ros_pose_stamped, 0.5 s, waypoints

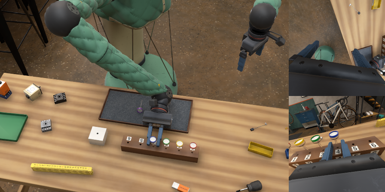R 743 -597 55, 56 -80 -22, -82 -57 0, 26. L 822 -144 234, 0 0 -100, 0 -100 0, 110. Camera 1232 -1063 1165, -47 42 -77, 69 72 -3
right_pose: {position: {x: 0.7432, y: -0.5974, z: 0.0550}, orientation: {x: 0.694, y: -0.361, z: 0.553, w: 0.287}}
right_gripper: {position: 0.0263}
left_pose: {position: {x: 0.8224, y: -0.1442, z: 0.2342}, orientation: {x: -1.000, y: 0.000, z: 0.001, w: 0.001}}
left_gripper: {position: 0.1100}

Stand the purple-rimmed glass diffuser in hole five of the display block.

right_pose: {position: {x: 0.6652, y: -0.5367, z: 0.0865}, orientation: {x: 0.819, y: -0.418, z: 0.344, w: 0.188}}
left_pose: {position: {x: 0.8217, y: -0.1438, z: 0.2348}, orientation: {x: -1.000, y: 0.000, z: 0.001, w: 0.001}}
